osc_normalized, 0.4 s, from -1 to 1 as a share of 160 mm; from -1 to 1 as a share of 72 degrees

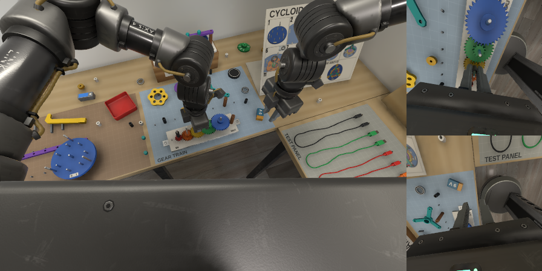R 421 -221 121, 0 0 -100, -91 -41 0, 25. L 410 18 59, 0 0 -100, -95 -30 0, 12. Base. Camera 110 -1 632, 42 0 -91, -1 -100 0

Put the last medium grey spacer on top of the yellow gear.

[0.010, 0.012, -0.001, 0.000, 0.000, 0.000, 0.55, -0.001, -0.002, 0.012, 0.000, 0.003, 0.000, 0.53, 0.000, 0.000, 0.000]
